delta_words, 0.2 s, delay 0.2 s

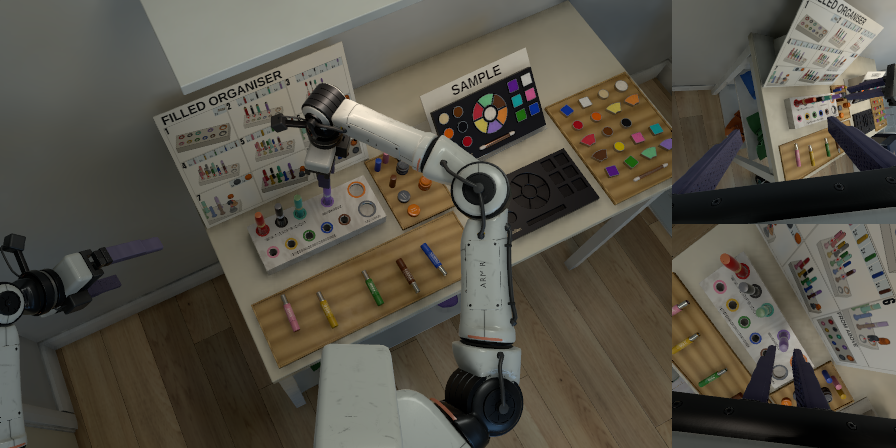R -28 1119 570, -1 100 0, 24 0 97, 25. L -373 1022 344, 46 74 49, 71 -64 30, 128. Base. Camera 1284, -1 92 38, 100 1 0

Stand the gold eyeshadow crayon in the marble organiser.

R up 21 tipaway 0 L right 0
